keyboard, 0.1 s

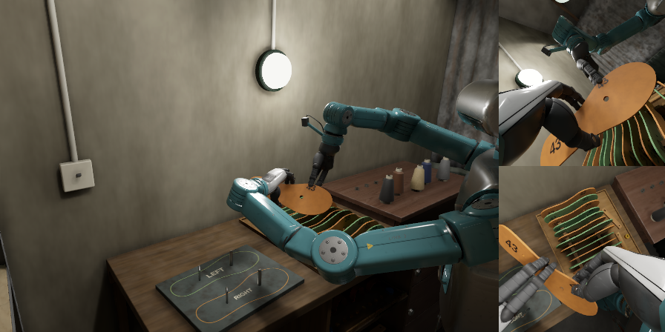R 191 373 989, -46 72 -52, 31 68 66, 4, tips 14 35 124, 23 53 126, 6 55 125. L 109 399 992, 36 70 62, -41 72 -56, 65, tips 14 -5 124, 23 -87 125, 6 -82 125. Base. Camera 614, 0 30 95, 100 0 0

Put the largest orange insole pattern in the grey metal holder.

R> d3 r5 w4 z13 thumb 0 -3 0 index 0 4 -1 middle 0 2 0 L> x15
